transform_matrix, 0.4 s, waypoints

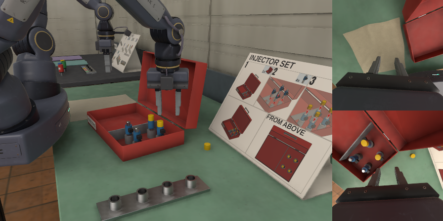R 489 -119 128, 2 7 -100, 96 -27 0, 40. L 310 310 182, -1 0 -100, -9 -100 0, 40. Base. Camera 364 -840 382, 15 93 -33, 99 -17 -1
right matrix: 0.269 0.963 0.020 0.489 0.960 -0.270 0.074 -0.119 0.077 -0.001 -0.997 0.128; gripper: 0.040
left matrix: 0.996 -0.093 -0.008 0.310 -0.093 -0.996 -0.002 0.310 -0.008 0.003 -1.000 0.182; gripper: 0.040
base: 0.000 0.000 0.000

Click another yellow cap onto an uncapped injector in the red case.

right matrix: 0.268 0.963 0.023 0.573 0.959 -0.269 0.084 -0.151 0.087 -0.001 -0.996 0.102
left matrix: 0.996 -0.093 -0.008 0.311 -0.093 -0.996 -0.001 0.310 -0.008 0.001 -1.000 0.182
